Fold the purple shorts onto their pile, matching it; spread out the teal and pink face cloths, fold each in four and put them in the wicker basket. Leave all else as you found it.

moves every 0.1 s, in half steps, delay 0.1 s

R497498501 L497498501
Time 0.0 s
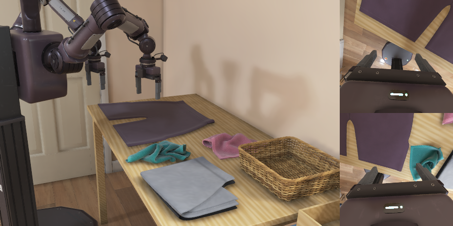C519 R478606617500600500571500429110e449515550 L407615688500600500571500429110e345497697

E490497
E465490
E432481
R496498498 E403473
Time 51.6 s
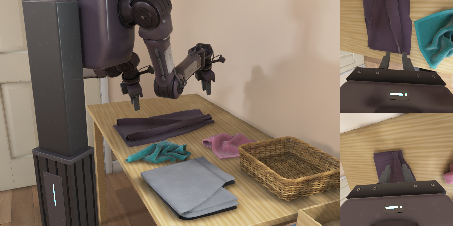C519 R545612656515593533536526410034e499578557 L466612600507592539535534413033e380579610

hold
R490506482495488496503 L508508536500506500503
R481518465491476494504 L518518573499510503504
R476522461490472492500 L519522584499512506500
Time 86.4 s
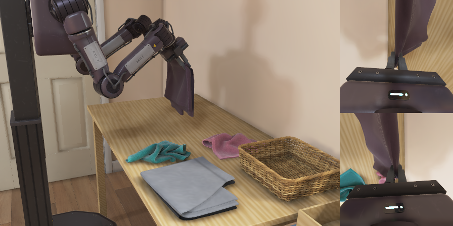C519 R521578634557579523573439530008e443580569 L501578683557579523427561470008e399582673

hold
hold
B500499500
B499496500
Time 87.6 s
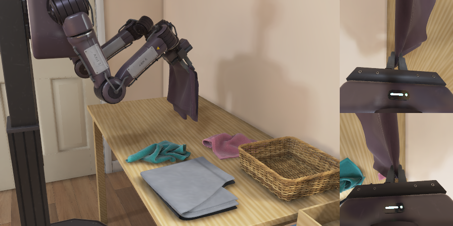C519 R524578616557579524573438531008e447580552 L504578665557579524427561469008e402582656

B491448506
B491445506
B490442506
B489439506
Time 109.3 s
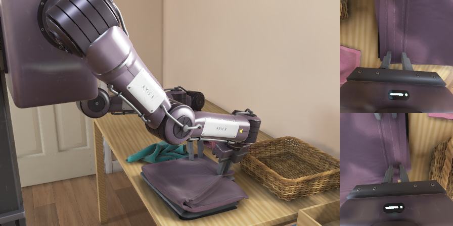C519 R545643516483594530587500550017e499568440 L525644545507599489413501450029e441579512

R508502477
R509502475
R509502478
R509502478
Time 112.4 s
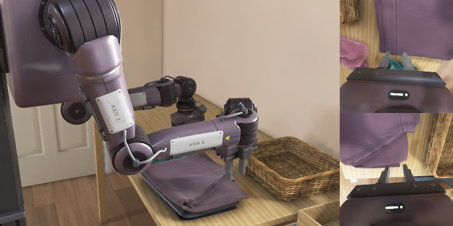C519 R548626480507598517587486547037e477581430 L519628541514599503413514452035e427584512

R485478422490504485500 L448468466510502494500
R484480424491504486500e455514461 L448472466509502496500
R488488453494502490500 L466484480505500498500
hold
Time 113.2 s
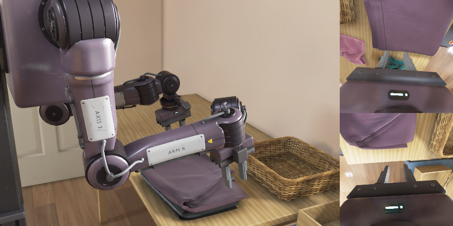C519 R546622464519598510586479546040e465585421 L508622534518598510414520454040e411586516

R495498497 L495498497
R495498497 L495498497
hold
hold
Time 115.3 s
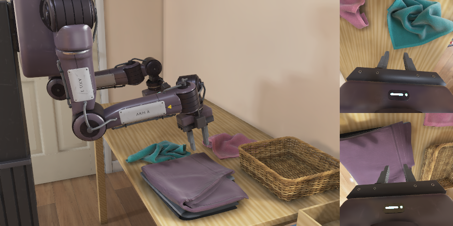C519 R525622525520598508589479539040e442585488 L493622598519598508411521460040e395586586

B508545494
B507539494
B506532495
B504523497
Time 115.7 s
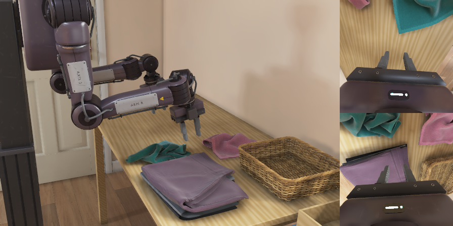C519 R520622543520598508590479538040e436585507 L489622616519598508410520462040e391586607

B502515498
hold
hold
R500498496
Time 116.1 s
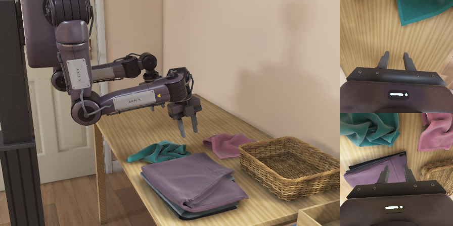C519 R519622549520598507590479537040e434585514 L488622623519598508410520463040e390586614

hold
hold
hold
hold
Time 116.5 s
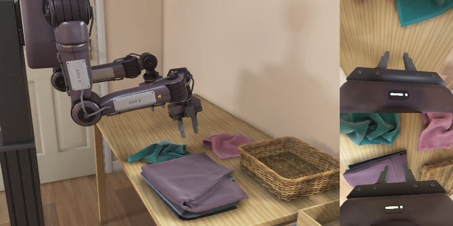C519 R519622548520598508590479537040e435585514 L488621622519598508410521463040e390586614

hold
hold
L508516469498494504500
L517536438495486507500
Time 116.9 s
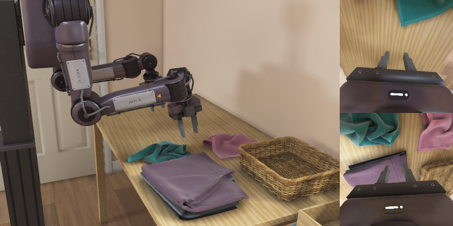C519 R519622548520598508590479537040e435585514 L488622622519598508410521463040e390586614

L520540430494484509500
L519538437494484509497
L516538446494484509500
L512538455493484506500
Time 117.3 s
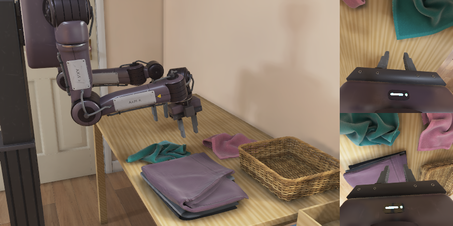C519 R519622548520598508590479537040e435585514 L493630609512599506413513452040e397585612

L507536466493484506500
L505534476494484509500
L503534486495488507500
L501536492497492503500
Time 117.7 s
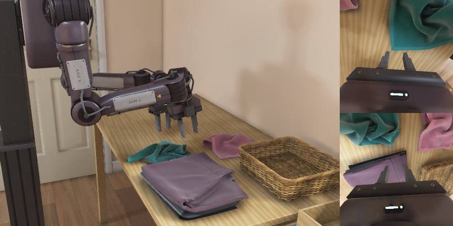C519 R519622548520598508590479537040e435585514 L495639601505600503419506441037e403585607

L498536495498494504500
L497534497498494504500
L500530500498494504500
L501526498498496504500
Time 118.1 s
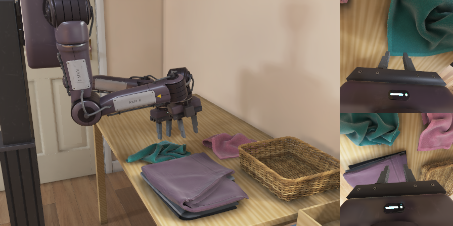C519 R519622548520598508590479537040e435585514 L496647599502600501423502436037e405584603

L498520499499498502500
L496518500
L496514500
L498512499
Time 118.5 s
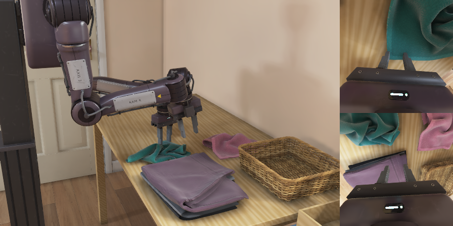C519 R519622548520598508590479537040e435585514 L496652599500600500424500435037e407583601

hold
hold
hold
hold
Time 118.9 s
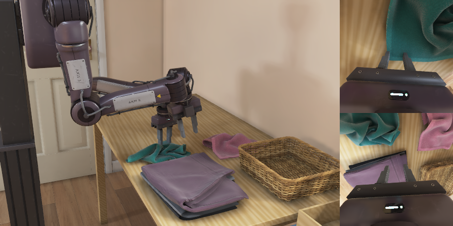C519 R519622548520598508590479537040e435585514 L496653599500600500424500435037e408583601

L497504501500500500492
hold
hold
hold
L496504500500500500493
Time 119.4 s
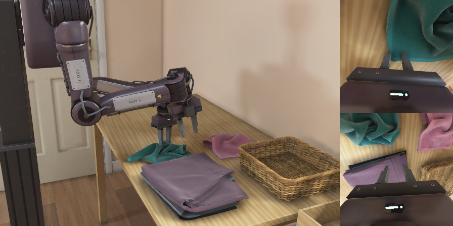C519 R519622548520598508590479537040e435585514 L496653599500600500424500435030e408583601

hold
L496504500500500500497
hold
L496504500500500500495
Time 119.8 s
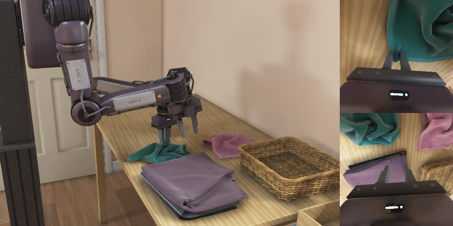C519 R519622548520598508590479537040e435585514 L496653599500600500424500435020e408583601

hold
L497504501500500500497
hold
hold
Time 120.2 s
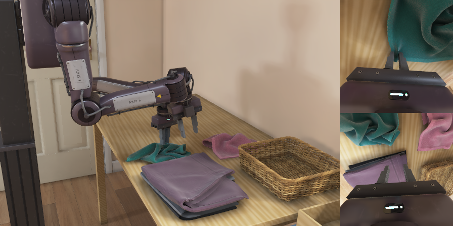C519 R519622548520598508590479537040e435585514 L496653599500600500424500435013e408583601

L496504500500500500496
hold
L497504503500500500497
L495504502500500500495
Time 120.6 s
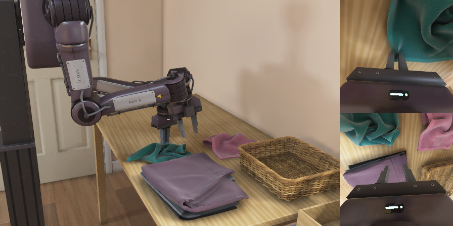C519 R519622548520598508590479537040e435585514 L496653599500600500424500435009e408583601

hold
hold
hold
L494478504504502495500
L495454507506506491500
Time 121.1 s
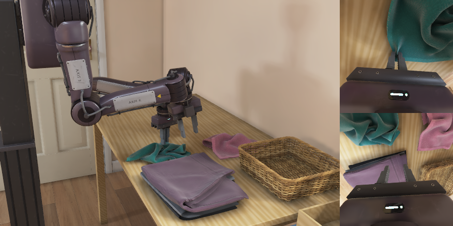C519 R519622548520598508590479537040e435585514 L496653599501600500424500435007e407583601

L497440507505506489500
L496440509505506489500
L495440511506506490500
L497440512506506490500
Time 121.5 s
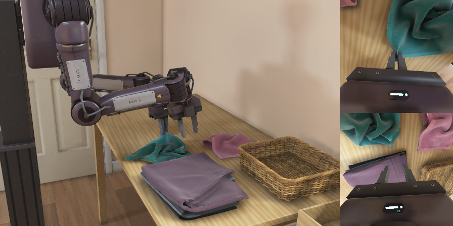C519 R519622548520598508590479537040e434585514 L495640601509600504422509438007e402585606

L497442514508506486500
L496442516509508484500
L496440520509508482500
L497440523509508482500
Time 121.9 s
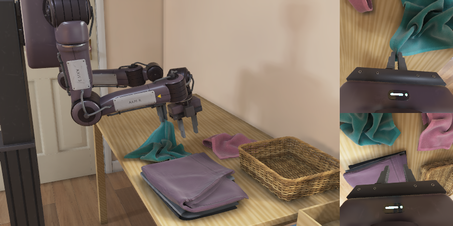C519 R519622548520598508590479537040e435585514 L495627604520597509420522444007e397585614

L498440525511508483500
L499440528511508483500
L499442528509508482500
L498442527509508482500
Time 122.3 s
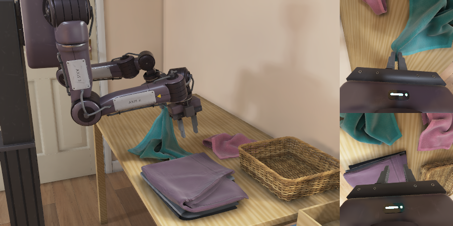C519 R519622548520598508590479537040e435585514 L495614610534593515421537451007e393584624

L498442527511506483500
L498442525510506485500
L499444523508506486500
L498444521508504486500
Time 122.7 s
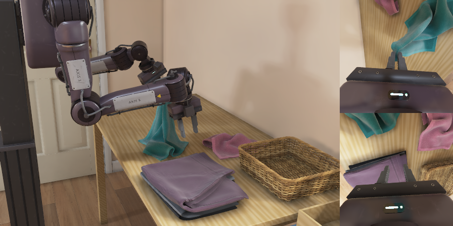C519 R519622548520598508590479537040e435585514 L495601616546587520424550458007e390581632

L499446519507502488500
L498444521507502488500e506488528
L498444521509504489500e504486528
L499446519509504489500
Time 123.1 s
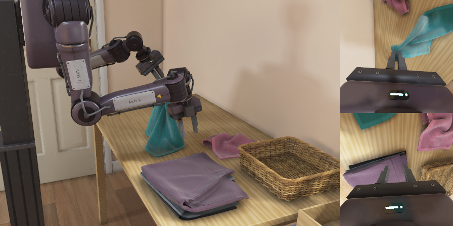C519 R519622548520598508590479537040e435585514 L495589621555580523428559463007e389579639

L499448519507502488500
L497448518507502488500
L497446518507502488500
L497448518509502489500
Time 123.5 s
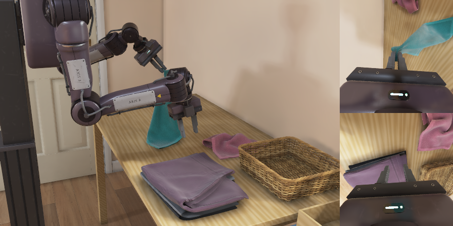C519 R519622548520598508590479537040e435585514 L495577625562574526433567469007e388576644

L500448517509502489500
L498452514506504490500
L497472507
L497490501501500498500
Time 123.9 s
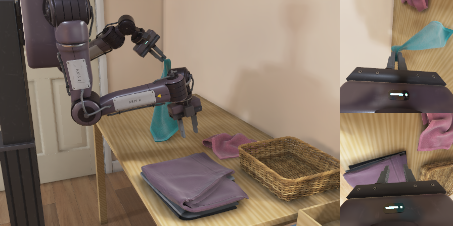C519 R519622548520598508590479537040e435585514 L494567629568567528438574474007e387575646

hold
hold
hold
L499498497501500498500
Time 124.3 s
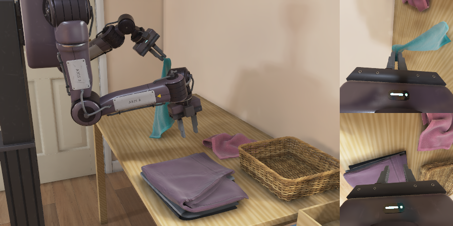C519 R519622548520598508590479537040e435585514 L495567629568567529438574474007e387575646

hold
hold
L496500498
hold
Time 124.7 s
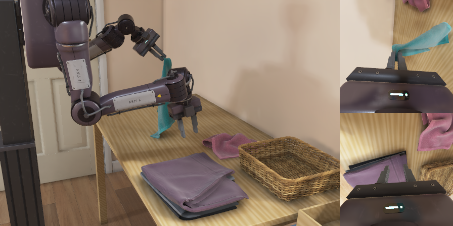C519 R519622548520598508590479537040e435585514 L495567629569567529439575474007e387574646

hold
L499498497
hold
hold
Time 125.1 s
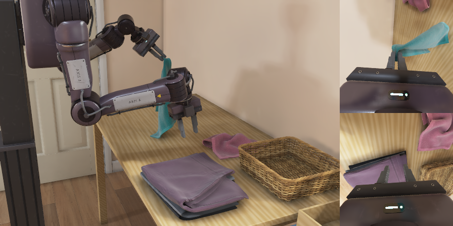C519 R519622548520598508590479537040e435585514 L495567629569567529439575474007e387575646

hold
hold
hold
hold
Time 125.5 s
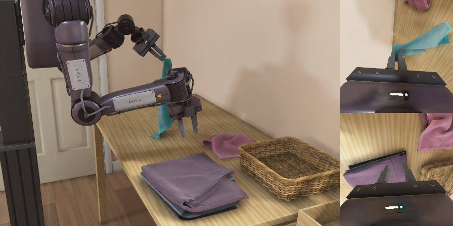C519 R519622548520598508590479537040e435585514 L495567629569567529439575474007e387574646

hold
hold
hold
hold
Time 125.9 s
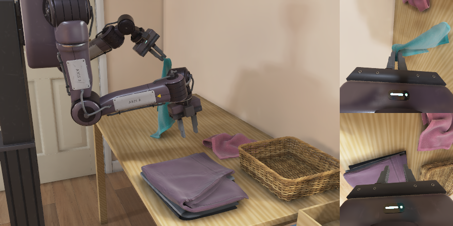C519 R519622548520598508590479537040e435585514 L495567629569567529439575474007e387574646

hold
hold
hold
hold
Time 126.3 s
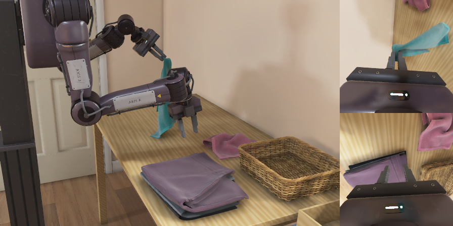C519 R519622548520598508590479537040e435585514 L495567629569567529439575474007e387574646

hold
hold
hold
hold
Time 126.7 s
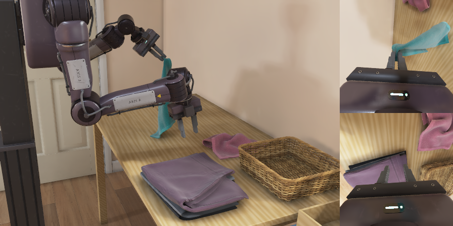C519 R519622548520598508590479537040e435585514 L495567629569567529439575474007e387574646

hold
hold
hold
hold
hold
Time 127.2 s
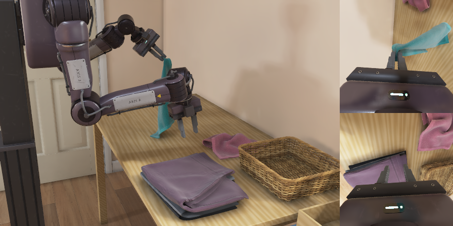C519 R519622548520598508590479537040e435585514 L495567629569567529439575474007e387574646

hold
hold
hold
hold
